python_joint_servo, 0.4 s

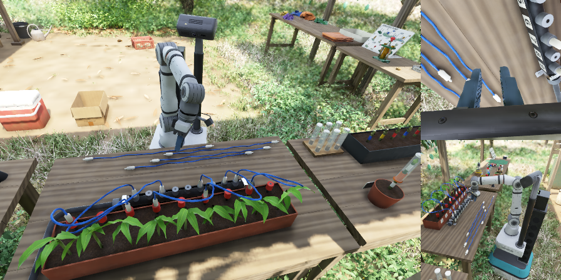R joints -23 -1 99 -17 77 -52, 471 108 150, 20 -22 -95, 96 -17 24, 23. Torso joints 186. Base. Camera 1111 208 726, -77 3 -64, -2 100 6
arm.servo_j([-0.407, -0.026, 1.736, -0.296, 1.342, -0.914])
arm.gripper.move(0.023)
torso.move(0.186)
base.move(0.000, 0.000, 0.000)

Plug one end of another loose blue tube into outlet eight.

arm.servo_j([-0.324, -0.047, 1.883, -0.506, 1.315, -1.099])
